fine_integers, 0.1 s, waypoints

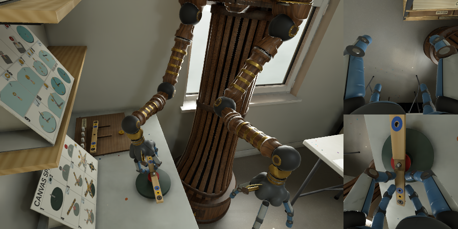R 624 -116 79, -21 23 -95, -3 -97 -23, 40, tips 0 -31 177, 28 1 177, 2 29 177, -29 -3 178. L 603 407 138, 0 0 -100, 0 -100 0, 195, tips 0 110 179, 110 0 179, 0 -110 179, -110 0 179. Base. Camera 1212 302 869, -74 -40 -55, -51 85 7
62420,-11608,7885,-28942,95,3162,4025,0,-3099,17697,2773,142,17709,183,2885,17719,-2940,-322,17766,60324,40682,13759,-31402,3,30,19540,0,10969,17886,10982,-1,17879,-1,-10982,17880,-10984,-1,17878,0,0,0

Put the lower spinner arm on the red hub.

62474,-11523,8297,-28964,105,3157,5359,0,-4099,17797,3773,42,17809,83,3785,17819,-3940,-222,17866,60387,40703,13752,-31401,2,17,19540,0,10969,17886,10982,-1,17879,-1,-10982,17880,-10984,-1,17878,26,-66,7
